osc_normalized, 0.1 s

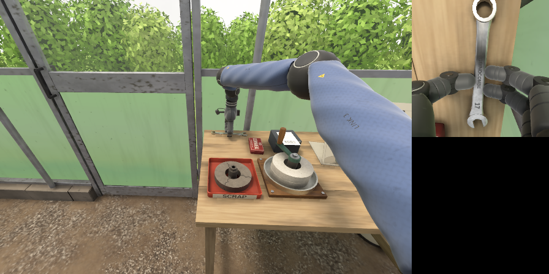R 1014 -26 803, 0 -1 -100, 100 4 0, 11, tips 0 -19 158, 15 15 160, -15 15 160. Base. Head 7 32. Camera 146 8 1332, 84 10 -54, 12 -99 0

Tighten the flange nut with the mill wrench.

[-0.002, 0.002, 0.026, 0.000, 0.000, 0.000, 1.00, 0.000, 0.000, 0.000, 0.000, 0.000, 0.000, 0.000, 0.000, 0.000, 0.000, 0.000, 0.000, 0.000, 0.000]
